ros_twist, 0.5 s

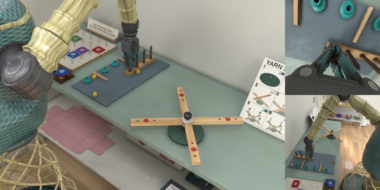R 714 130 67, -1 0 -100, 98 22 -1, 4. Base. Camera -237 -1224 1109, 49 63 -60, 80 -60 2

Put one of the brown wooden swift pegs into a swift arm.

twist: {linear: {x: 0.000, y: -0.004, z: 0.030}, angular: {x: 0.00, y: 0.00, z: 0.00}}
gripper: {position: 0.000}
cmd_vel: {linear: {x: 0.000, y: 0.000}, angular: {z: 0.000}}
